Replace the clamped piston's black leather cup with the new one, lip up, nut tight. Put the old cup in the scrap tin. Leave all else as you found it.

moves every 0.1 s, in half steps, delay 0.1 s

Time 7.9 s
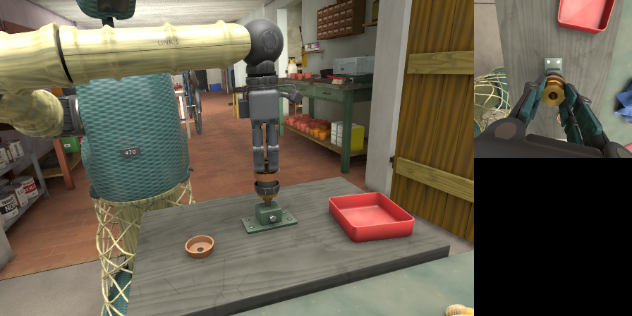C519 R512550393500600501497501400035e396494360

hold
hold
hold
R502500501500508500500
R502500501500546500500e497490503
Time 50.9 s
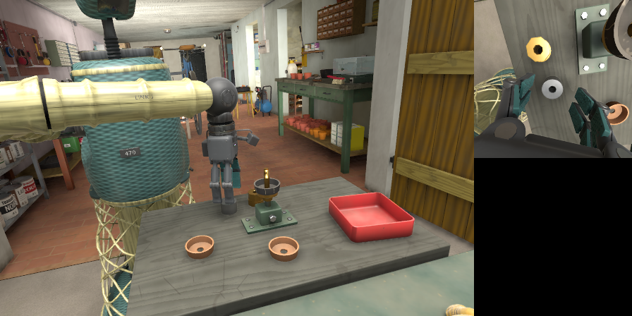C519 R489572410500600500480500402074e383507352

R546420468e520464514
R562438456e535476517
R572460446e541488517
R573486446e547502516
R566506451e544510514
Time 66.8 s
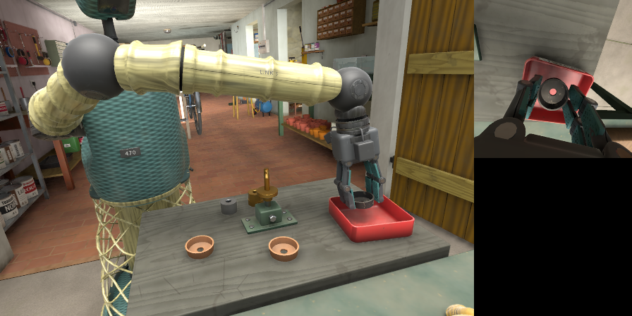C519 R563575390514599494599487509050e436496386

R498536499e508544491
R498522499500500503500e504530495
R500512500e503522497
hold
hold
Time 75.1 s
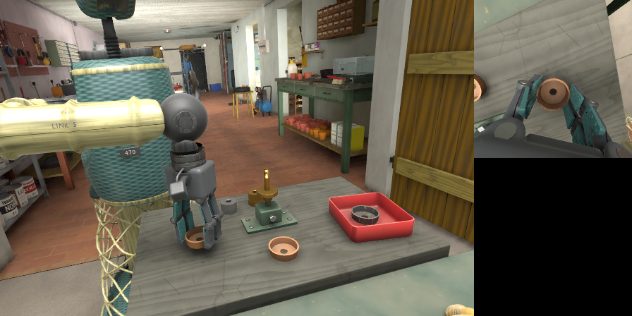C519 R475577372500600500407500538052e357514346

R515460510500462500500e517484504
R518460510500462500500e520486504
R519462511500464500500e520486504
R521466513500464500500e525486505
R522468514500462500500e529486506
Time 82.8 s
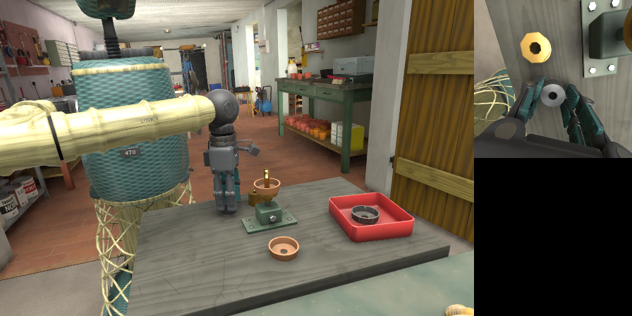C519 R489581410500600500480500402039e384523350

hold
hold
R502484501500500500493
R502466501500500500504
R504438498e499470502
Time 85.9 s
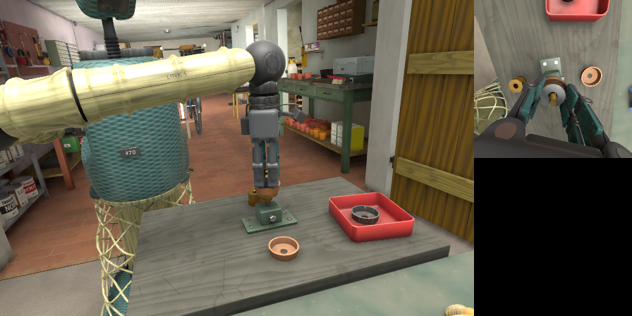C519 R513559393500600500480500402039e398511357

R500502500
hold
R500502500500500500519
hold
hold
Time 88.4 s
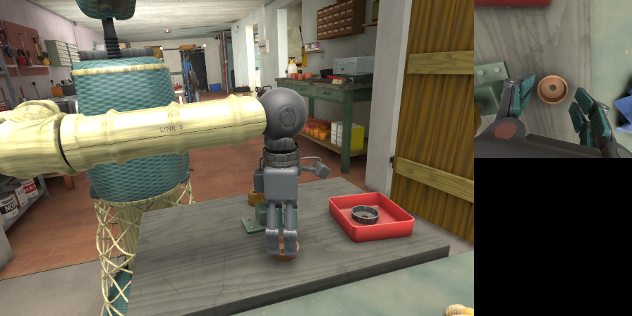C519 R517579365500600500479500402074e397524355

hold
hold
R500512500
R502524501
R502528501
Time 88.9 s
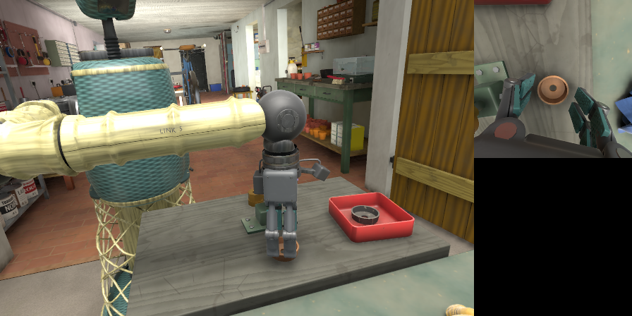C519 R516581365500600500479500402074e396524355

R500520500e503516500
R499510502
R499504502
hold
R500500500500500500473
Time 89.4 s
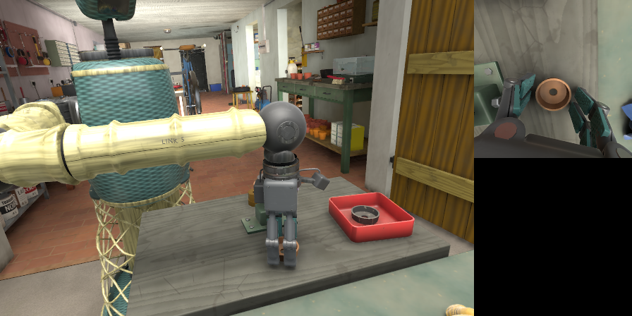C519 R516585366500600500479500402074e396527354

hold
hold
hold
hold
hold
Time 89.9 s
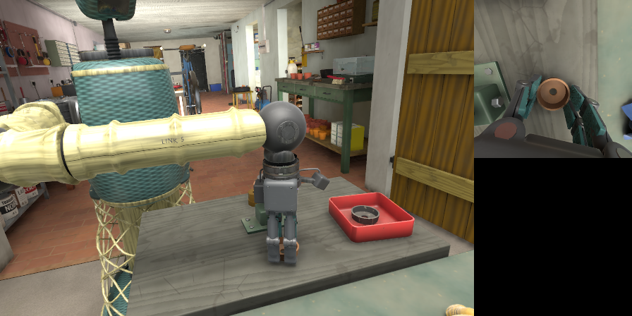C519 R516584366500600500479500402053e396527354

R500486500
R500466503500500500493
R500434506500500500504e503466503
R498410509e505458504
R497398516500498500500e503448505
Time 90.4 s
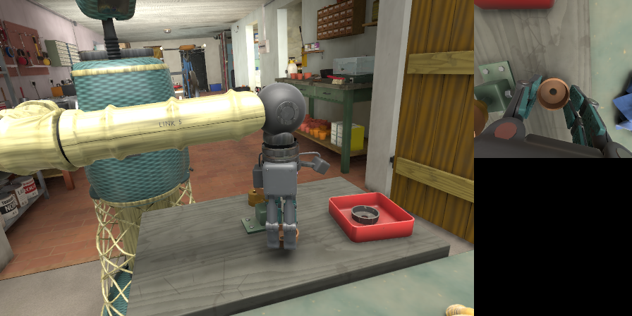C519 R517574366500600500479500402052e397523355

R495396527e506444508
R493398544e505444510
R490410560e507448511
R488436579502498501500e505462510
R485462588e505478507
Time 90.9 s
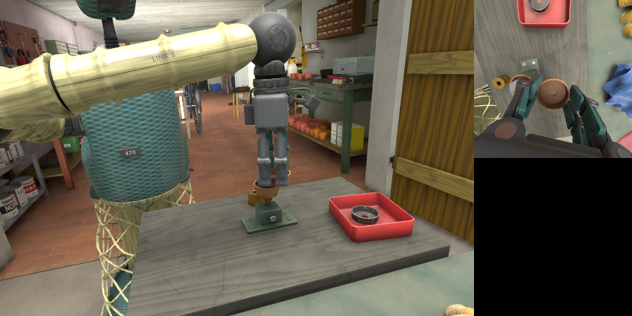C519 R515548378501600499480500402052e397508357

R489492577e509492505
R491514556e507508501
R495522530
R498516511
R500506503500500500500
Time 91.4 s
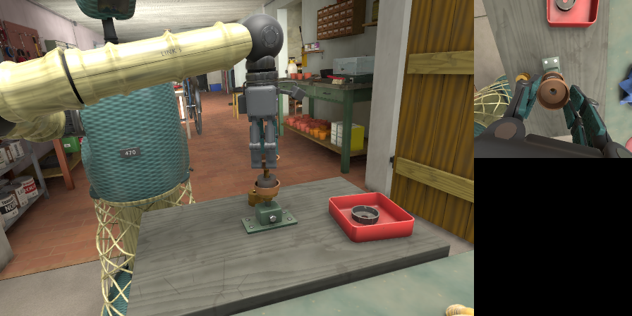C519 R512548393500600500480500402052e398506358

hold
hold
hold
R500504500
R500508500
R500512500
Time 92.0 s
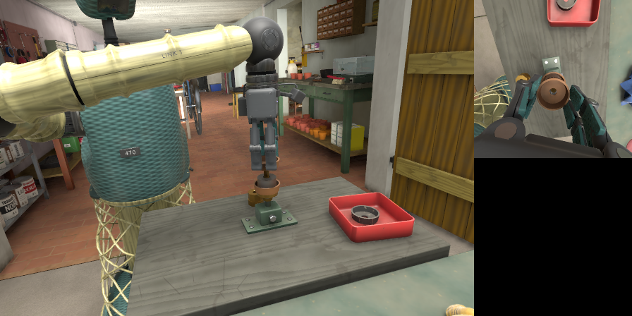C519 R512549393500600500480500402052e398507357

R500514500
R500520500
R500524500e500516497
R500520500e500516497
R500512500
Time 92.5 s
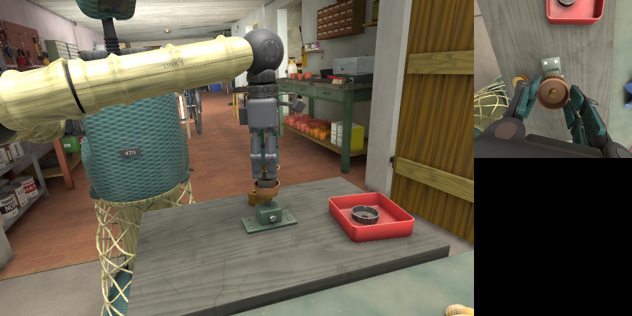C519 R512554393500600500480500402052e398509357

R499504502
hold
hold
hold
R500502500500500500522
hold
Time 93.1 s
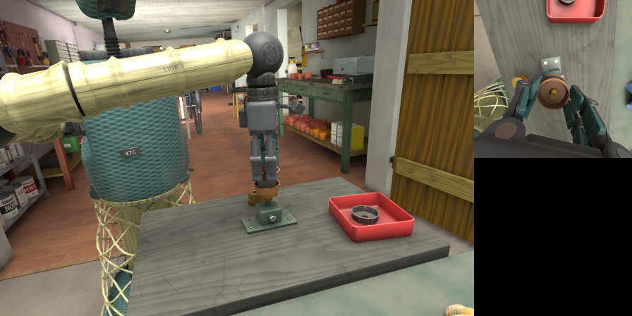C519 R512555393500600500480500402052e398510357

hold
R500500500
hold
hold
R500492500
R500480500
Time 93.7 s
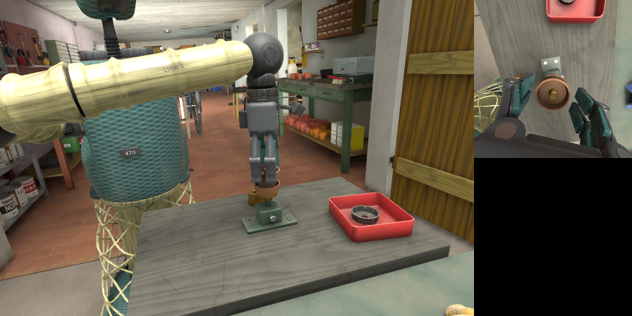C519 R512555393500600500480500402074e398510357

R498462509e502482504
R495446525e505474507
R489446546500500500480e508470509
R485458569e509472511
R483490575e513488509
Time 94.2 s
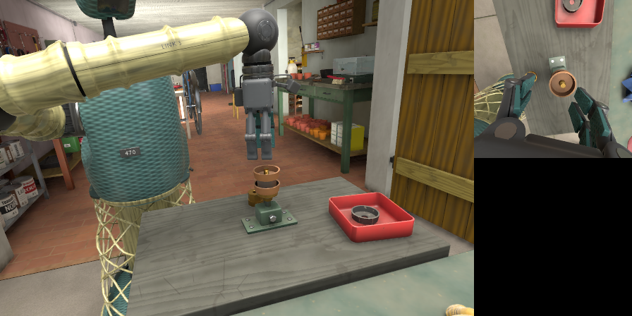C519 R510544400500600500480500402065e398504358

R484524571e515508505
R486558559e511526499
R491582545e511540496
R494594529e510548495
R496596517e505550494
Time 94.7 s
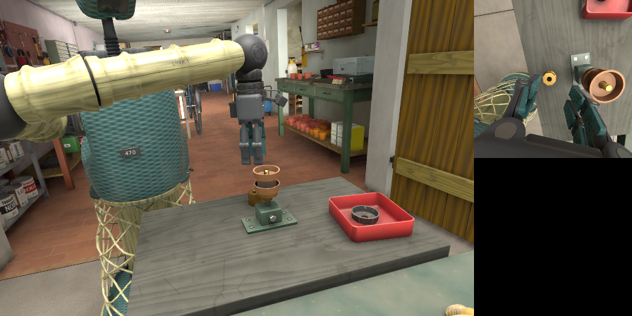C519 R507556416500600500480500402054e401507359

R498582509e502546494
R497560503e503532497
R499540502e501520498
R500522500e503514500
R500508500
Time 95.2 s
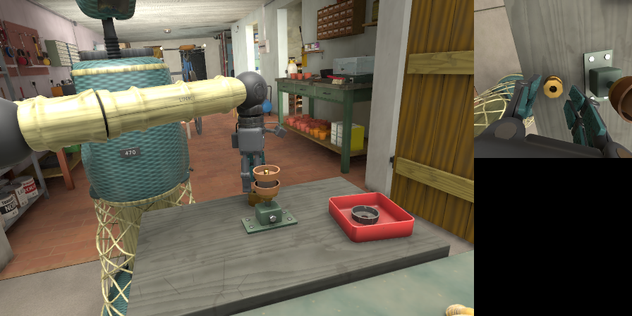C519 R506574418500600500480500402054e402518357

hold
R500500500
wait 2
R500514500
R500526500
R500528500
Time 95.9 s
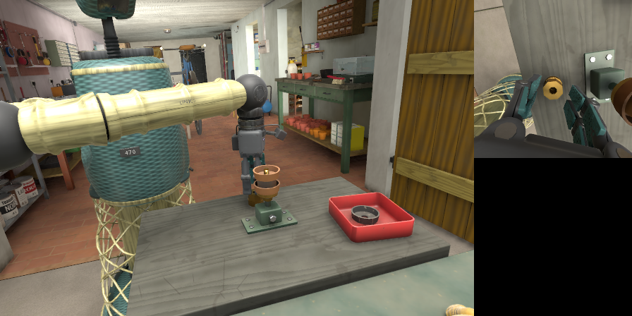C519 R506576418500600500480500402054e402519357

R500522500e504516501
R500514500
hold
hold
R499498502499498502460
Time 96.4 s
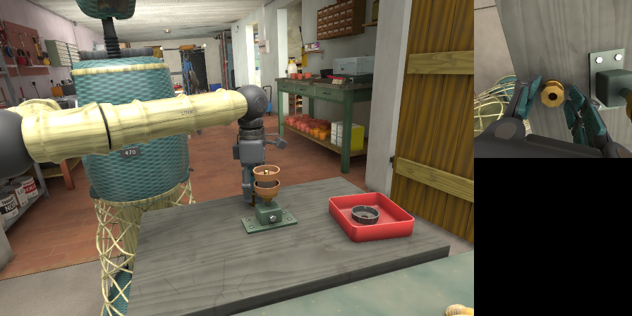C519 R506581418500600500480500402054e402522357

R499498502499500502460
R502500501500500500460
R500500500500500500464
R500500500
hold
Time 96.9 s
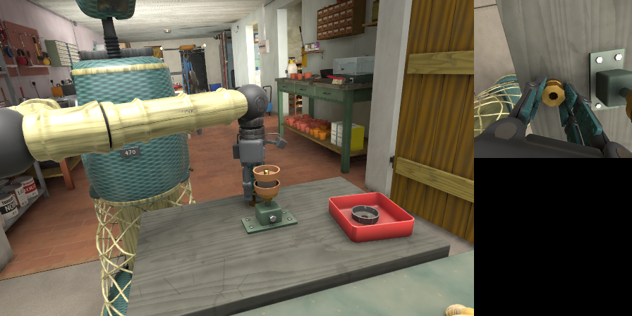C519 R506580418500600500481500402035e403521357

hold
R500488500
R500472500
R501444498e494472500
R501420496e497466503
R502408491e495456503
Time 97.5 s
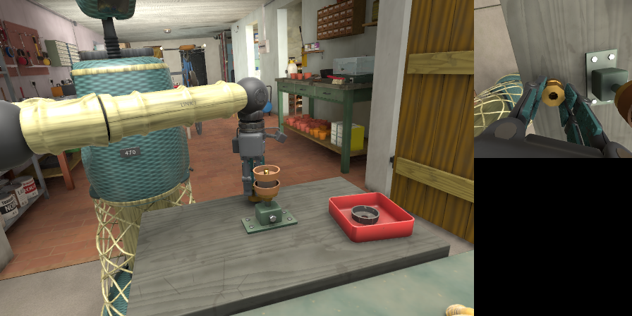C519 R506574418500600500481500402035e402518358

R505402485e492450503
R505404475500500500500e495452506
R507408464e490454505
R512418449e489462504
R515432436e492470503
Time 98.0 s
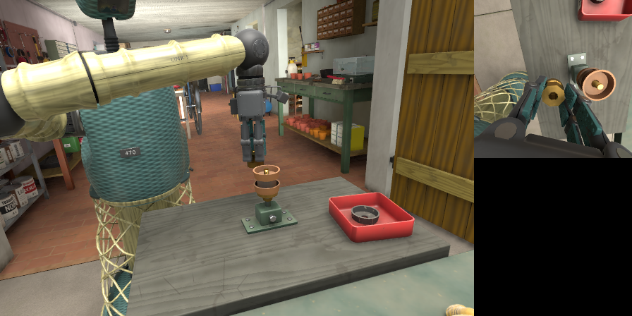C519 R508549412500600500481500402035e401505359

R516460429e490486499
R516490429e493500496
R513516448
R508528470
R505522488
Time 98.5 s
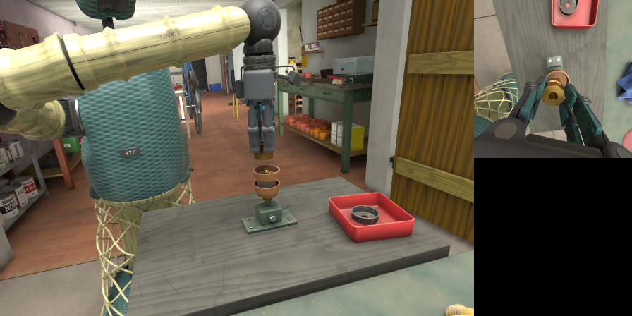C519 R512541395500600500480500402035e399503359

R501512496
hold
hold
R500498503
hold
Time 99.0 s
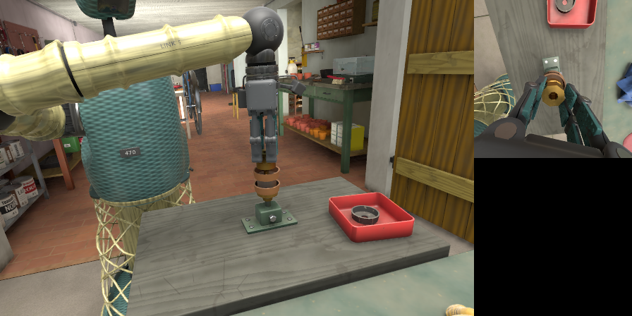C519 R512545393500600500481500402035e398504358

hold
hold
R500502500
R499508502
R499512502
R500514500e498518496
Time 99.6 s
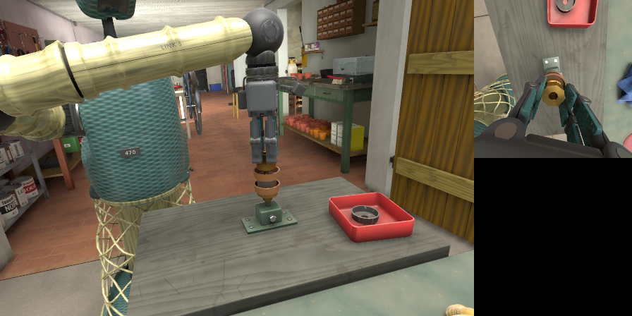C519 R512546393500600500481500402035e398504358

R500514500e500516497
R500510500
R499504502
hold
hold
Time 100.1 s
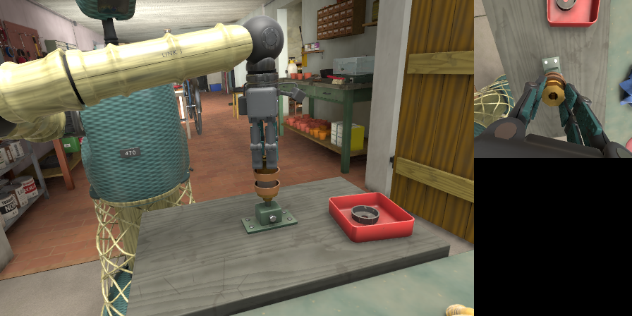C519 R512549393500600500480500402035e398507358

R499504502500542500500e496496499
R499504502500584500500e494486500
R499504502500600500500e496482502
R499504502500602500500e497482503
R499504502498604499500e495478503
